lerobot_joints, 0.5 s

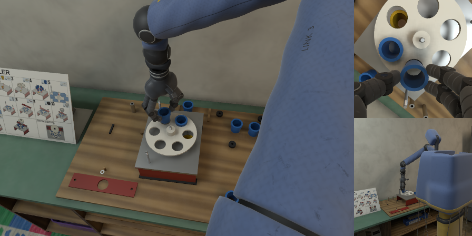R joints 112 26 -128 109 -58 10 47, 720 -117 196, 0 0 -100, -54 84 0, 38, tips 0 -31 176, 15 30 178, -15 30 178. Torso joints 840. Camera 141 -215 907, 61 6 -79, 4 -100 -4
{"j1.pos": 111.9, "j2.pos": 25.8, "j3.pos": -127.5, "j4.pos": 109.1, "j5.pos": -58.1, "j6.pos": 10.0, "j7.pos": 46.6, "grip.pos": 25, "thumb_x.pos": 0.0, "thumb_y.pos": -30.8, "thumb_z.pos": 176.2, "index_x.pos": 15.2, "index_y.pos": 30.0, "index_z.pos": 178.1, "middle_x.pos": -15.2, "middle_y.pos": 29.8, "middle_z.pos": 177.6, "t1.pos": 840.3}

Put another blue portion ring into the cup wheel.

{"j1.pos": 110.2, "j2.pos": 25.8, "j3.pos": -127.8, "j4.pos": 108.7, "j5.pos": -57.5, "j6.pos": 8.5, "j7.pos": 46.3, "grip.pos": 15, "thumb_x.pos": 0.0, "thumb_y.pos": -21.2, "thumb_z.pos": 173.5, "index_x.pos": 15.2, "index_y.pos": 21.4, "index_z.pos": 176.1, "middle_x.pos": -15.2, "middle_y.pos": 24.0, "middle_z.pos": 176.4, "t1.pos": 840.3}
